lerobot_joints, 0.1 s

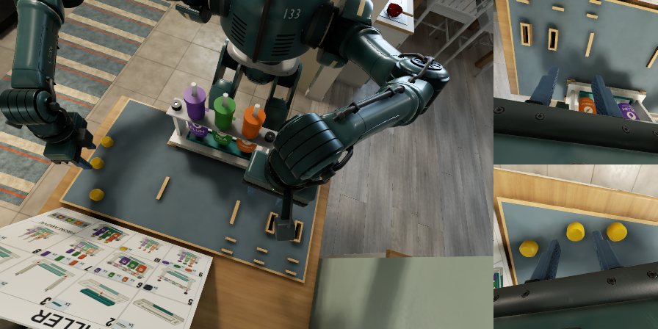R joints 105 45 -115 73 -75 80 93, 554 -334 824, 0 0 -100, -93 -36 0, 48. L joints 113 19 -99 61 109 -99 -141, 559 126 990, 1 0 -100, -6 -100 0, 50. Torso joints 252. Base. Camera 702 63 1416, -41 2 -91, -28 95 14
{"right_j1.pos": 105.5, "right_j2.pos": 45.2, "right_j3.pos": -115.4, "right_j4.pos": 72.8, "right_j5.pos": -75.3, "right_j6.pos": 79.8, "right_j7.pos": 92.6, "right_grip.pos": 44, "left_j1.pos": 113.0, "left_j2.pos": 18.9, "left_j3.pos": -98.7, "left_j4.pos": 61.1, "left_j5.pos": 109.5, "left_j6.pos": -99.3, "left_j7.pos": -141.1, "left_grip.pos": 45, "t1.pos": 251.9, "forward.pos": 0.0, "left.pos": 0.0, "turn_left.pos": 0.0}

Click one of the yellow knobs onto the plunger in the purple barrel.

{"right_j1.pos": 104.5, "right_j2.pos": 45.0, "right_j3.pos": -115.5, "right_j4.pos": 72.6, "right_j5.pos": -75.5, "right_j6.pos": 78.9, "right_j7.pos": 92.6, "right_grip.pos": 44, "left_j1.pos": 113.0, "left_j2.pos": 18.9, "left_j3.pos": -98.7, "left_j4.pos": 61.0, "left_j5.pos": 109.5, "left_j6.pos": -99.3, "left_j7.pos": -141.1, "left_grip.pos": 45, "t1.pos": 251.9, "forward.pos": 0.0, "left.pos": 0.0, "turn_left.pos": 0.0}
